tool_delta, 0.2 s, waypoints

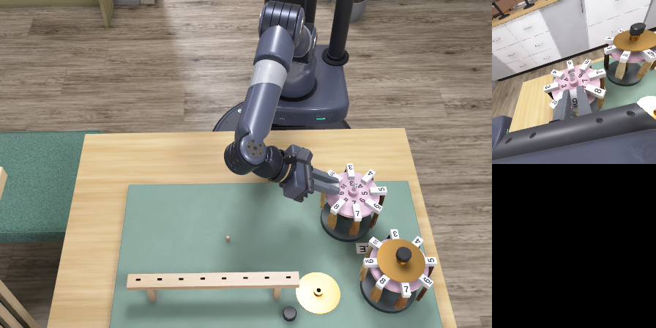R 189 984 679, 85 52 2, 2 0 -100, 14. Base. Camera 1144, 0 80 60, 100 0 0

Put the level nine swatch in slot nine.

R497500501498499501495 B500500500
